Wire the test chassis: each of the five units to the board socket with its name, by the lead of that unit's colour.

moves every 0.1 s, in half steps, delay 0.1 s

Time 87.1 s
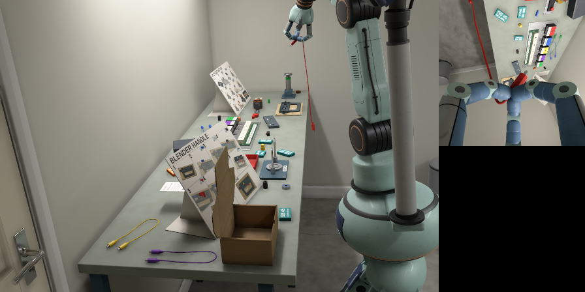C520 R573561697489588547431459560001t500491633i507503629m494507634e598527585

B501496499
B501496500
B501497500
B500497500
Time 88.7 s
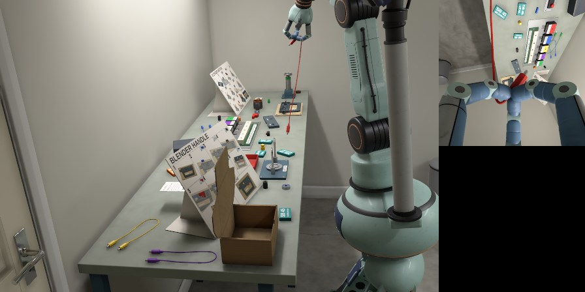C520 R573561701489588547431459560001t500491633i507503629m494507634e598527590

B503487500
B504484500
B504481500
B505478500
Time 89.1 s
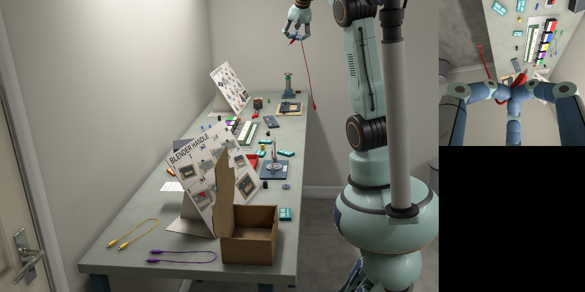C520 R572561707489588547431459560001t500491633i507503629m494507634e598527597

B506475500
B506473501
B506470501
B507467500
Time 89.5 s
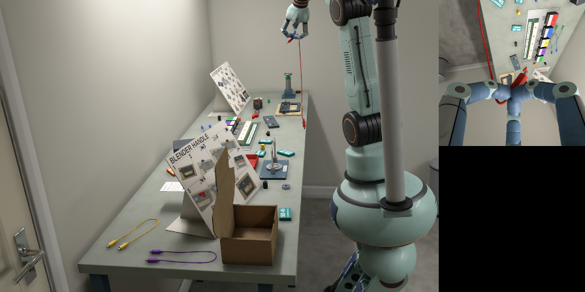C520 R572561719489588547431459560001t500491633i507503629m494507634e598527609

B508466500
B508465500
B508463500
B508462500
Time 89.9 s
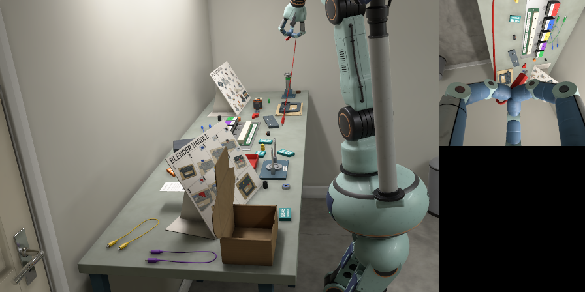C520 R572561734489588547431459560001t500491633i507503629m494507634e598527625

B509462500
B509461500
B509461500
B509460501
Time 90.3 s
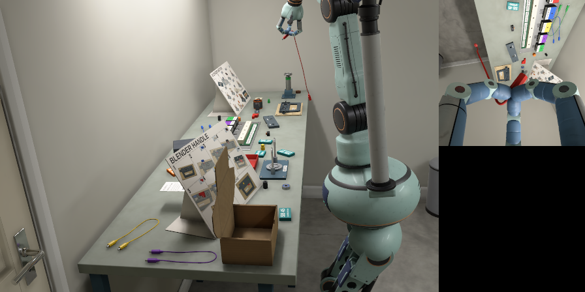C520 R572561749489588547431459560001t500491633i507503629m494507634e598527638

B509460501
B508462500
B508464500
B508465500
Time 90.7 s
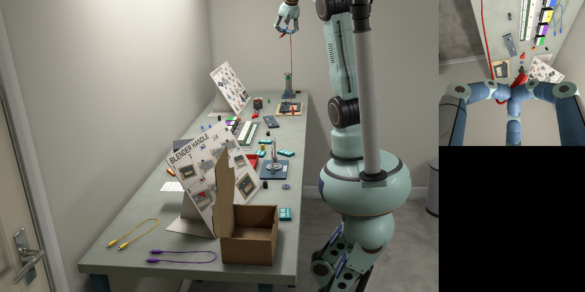C520 R572561767489588547431459560001t500491633i507503629m494507634e597527655

B508467500
B507469500
B506471500
B506473500
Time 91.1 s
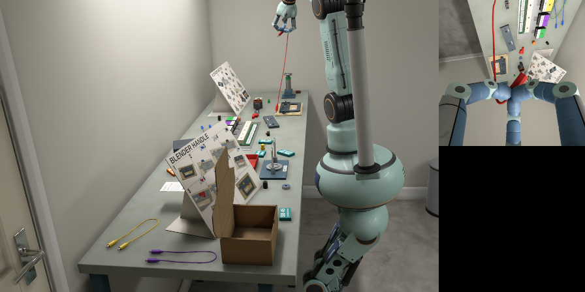C520 R571561782489588547431459560001t500491633i507503629m494507634e597527670

B505476500
B505478500
B504481500
B504484500
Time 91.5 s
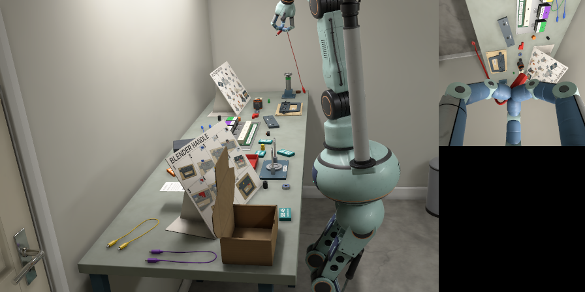C520 R571561794489588547431459560001t500491633i507503629m494507634e597527683

B503488500
B502492500
B501495500
hold
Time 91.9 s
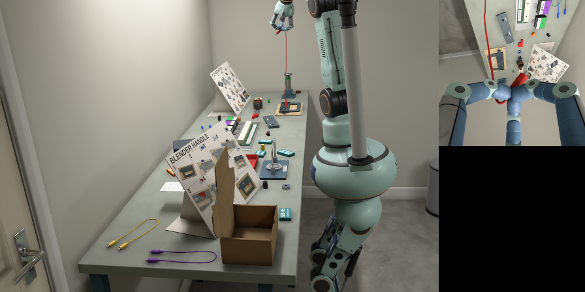C520 R571561799489588547431459560001t500491633i507503629m494507634e597527687

hold
hold
hold
R499518503501496497500
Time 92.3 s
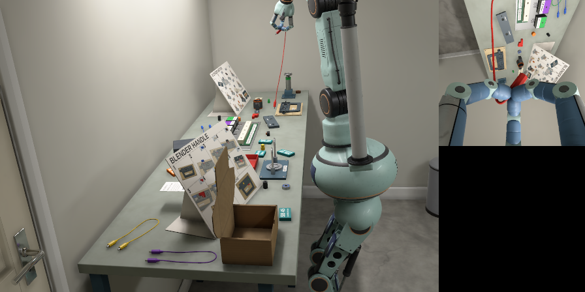C520 R571561799489588547431459560001t500491633i507503629m494507634e597527687

R498538505501492493500
R496564506501488488500
R496584506502486486500
R498596505501484484500
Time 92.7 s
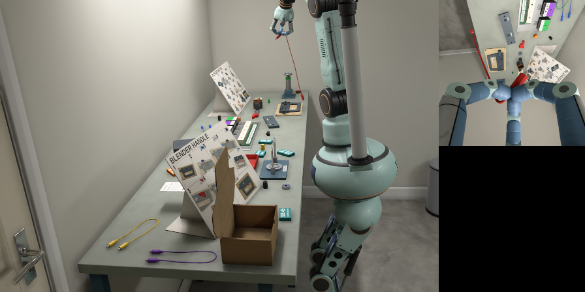C520 R571569800490588547426462556001t500491633i507503629m494507634e597527687

R498600505501486484500i497499499m508492493
R497604503501486484500t500507495i496499498m509492492
R490604498501484482500t500508495i495498497m510491491
R478602490501484482500
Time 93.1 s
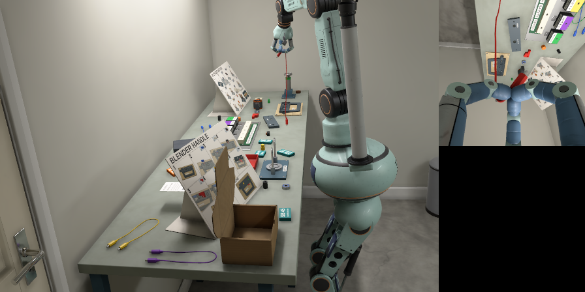C520 R570591801496588547416471547001t500491633i507503629m494507634e596527688

R463594482502484481500
R445578472503484479500
R430568466503484477500t500507495i496499498m509492492
R415558468503484477500t500506496i497499499m508492493
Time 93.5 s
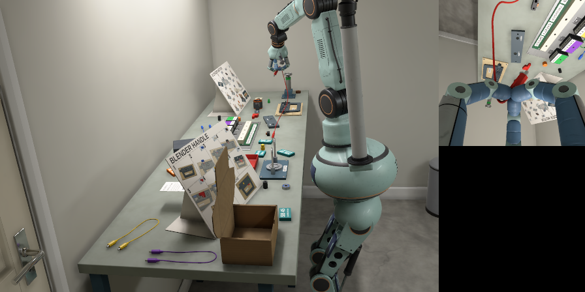C520 R563611797503588548408484536001t500491633i507503629m494507634e593528691

R409554474503486479500i498500499
R410552482505488478500
R413556487507488477500
R412560494507490477500
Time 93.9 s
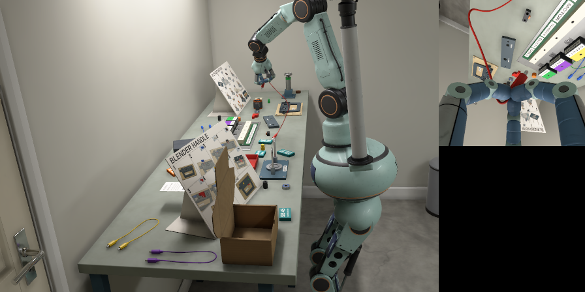C520 R542624792515584552403502524001t500491633i507503629m494507634e580534699

R416566499507492477500
R424574502506494480500
R435584501506494484500
R450592501506496489500
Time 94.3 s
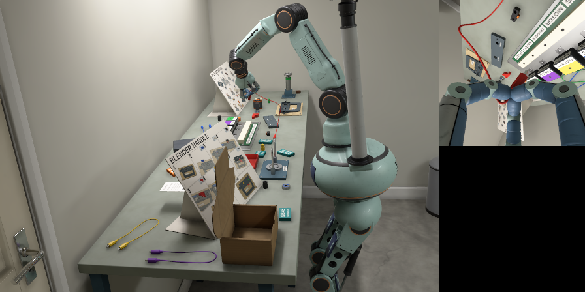C520 R525639792525578557403517519001t500491633i508503629m494507634e562545708

R466596502503498492500
R481596502i496499498
R489594501501498497500i497499499
R496572500i496499498
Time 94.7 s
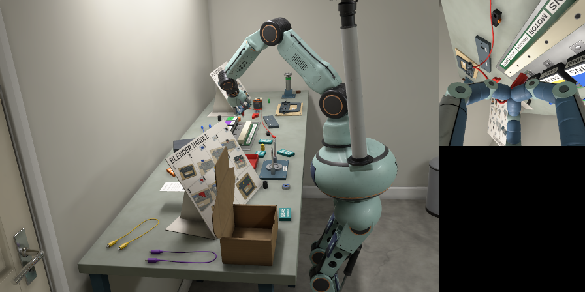C520 R519657793529576559404522519001t500491633i507503629m494507634e553554713

R497548499i497499499
R500522500499500503500
R502508499
hold
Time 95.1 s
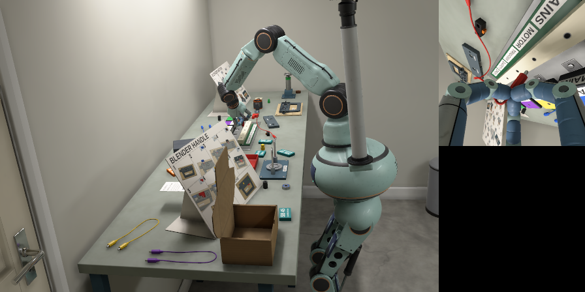C520 R518669793529575559404522518001t500491633i507503630m494507634e548560716

hold
hold
R500508500502500499500
R499516498
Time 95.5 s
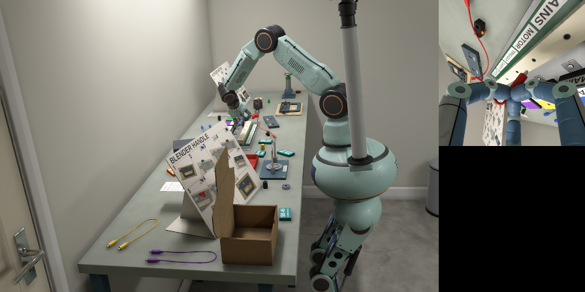C520 R518669792528575559404522518001t500491633i507503630m494507634e548560716

R498520496502500499500
R499520498
R499512498501500497500
hold
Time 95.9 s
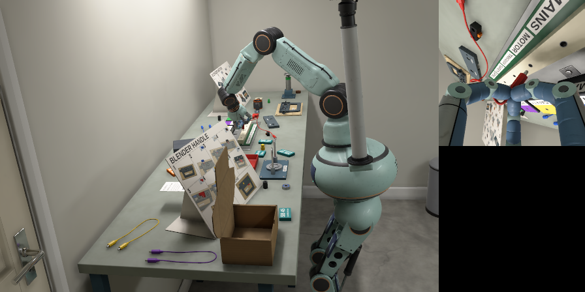C520 R518673792529574560404522518001t500491633i507503630m494507634e546562717

R500500500500500500500
hold
R500502500
R500508500
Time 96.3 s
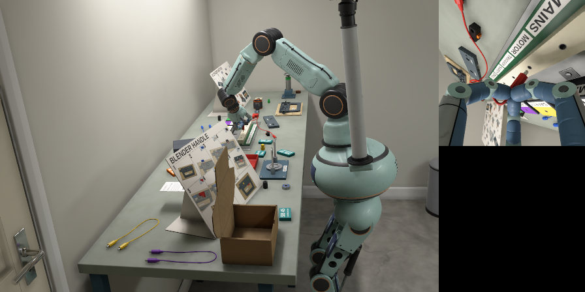C520 R518673792529574560404523518001t500491633i507503630m494507634e546563717

R500514500
R500514504
R498510510
R499508512
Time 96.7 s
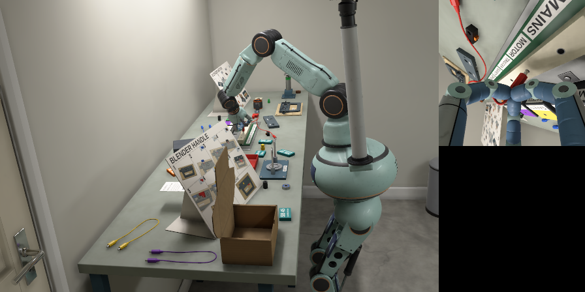C520 R518675792529574560404523518001t500491633i507503630m494507634e545564718

R499508512
R501508506
R500508500
R499508498
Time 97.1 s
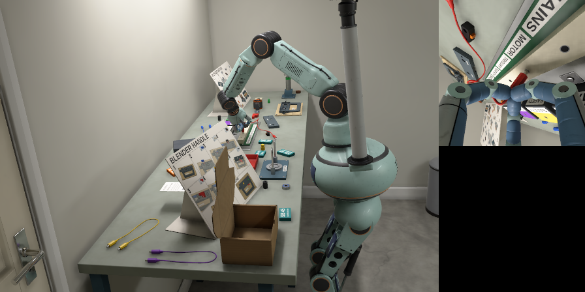C520 R518677794529574560404523518001t500491633i507503630m494507634e545566719

hold
Rt500507495i496499498m509492492
Rt500508495i495498497m510491491
Rt500509493i493497495m512490489
R498504496t500512491i489495492m516487485
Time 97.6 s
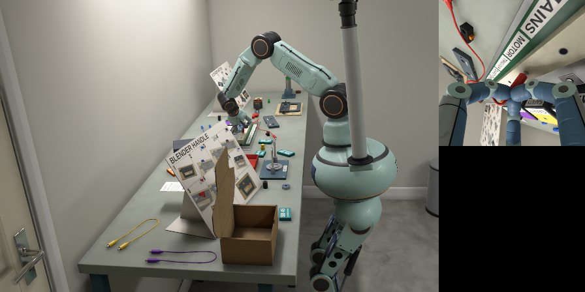C520 R518678794529574560404523518001t500491633i507503629m494507634e544567719

R498506495t500513491m516487484
R497508493i489495492m517487484
R498512495
R498516496
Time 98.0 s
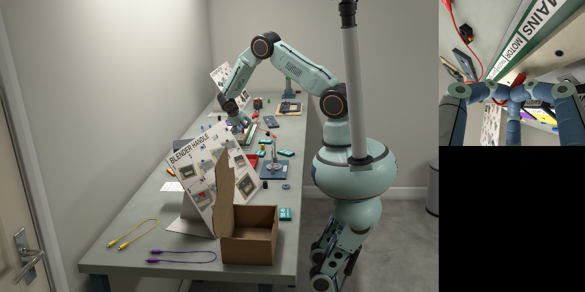C520 R517678793529574561404523518001t500491633i506503629m494507634e544567719

R498518496
R498512496
R499510494
R499510494
